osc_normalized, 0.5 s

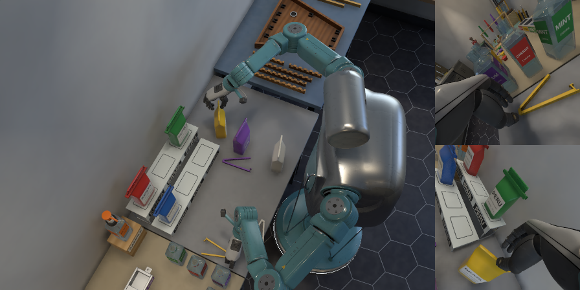R 542 -192 206, 0 0 -100, 98 20 0, 22, tips 15 28 124, 21 65 125, 4 65 125. L 381 353 45, 3 0 -100, -12 -99 0, 24, tips 15 -27 125, 21 -66 126, 4 -66 125. Base. Camera 272 676 1641, 14 -43 -89, -98 -20 -6

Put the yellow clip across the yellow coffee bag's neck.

[0.000, 0.000, 0.000, 0.000, 0.000, 0.000, 0.54, 0.000, 0.000, 0.000, 0.000, 0.000, 0.000, 0.000, 0.000, 0.000, -0.004, 0.001, -0.040, 0.000, 0.000, 0.000, 0.51, 0.000, 0.000, 0.000, 0.000, 0.000, 0.000, 0.000, 0.000, 0.000, 0.000, 0.000, 0.000]
